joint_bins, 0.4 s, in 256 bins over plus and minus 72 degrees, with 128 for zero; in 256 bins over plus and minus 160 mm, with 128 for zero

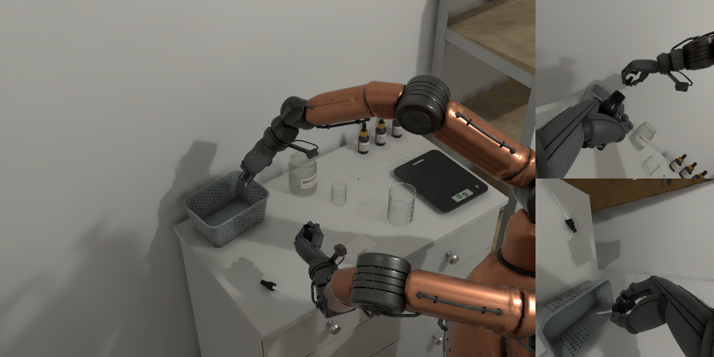R joints -12 52 -39 68 -125 -36 61, 690 -254 1065, 39 -36 -84, 52 84 -12, 12, tips 12 27 104, 20 52 105, 5 52 105, -8 36 47. L joints 1 69 12 99 -62 -56 86, 512 -153 1019, -17 -99 -1, -99 17 0, 0, tips 21 -54 89, 17 -34 56, 2 -30 52, -8 -29 47. Torso joints 182. Camera 318 1041 2218, 19 -73 -66, -98 -21 -5

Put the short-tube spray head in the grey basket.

145 150 133 100 138 140 124 2 128 128 128 128 128 128 128 127 127 128 128 128 128 128 128 128 128 128 128 0 128 128 128 128 128 128 128 128 128 128 128 128 128
